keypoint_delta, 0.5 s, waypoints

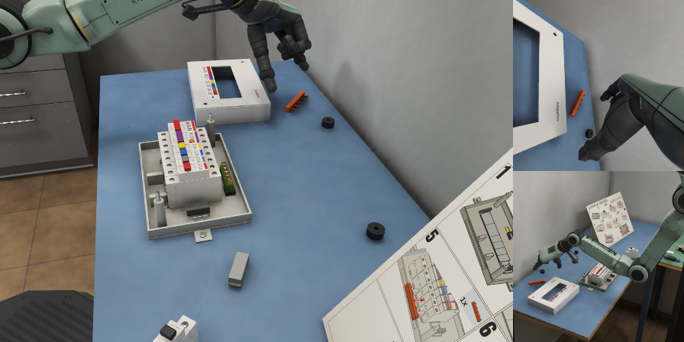R 75 356 786, 40 87 -28, 57 1 82, 74, tips 19 -7 148, 19 120 150, 8 53 89, -13 48 80. Base. Camera 451, 2 61 79, 100 -3 0

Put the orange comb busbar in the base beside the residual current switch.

R519550541521500505502497517t500499500i500500500m500500500r500500500 B500500500
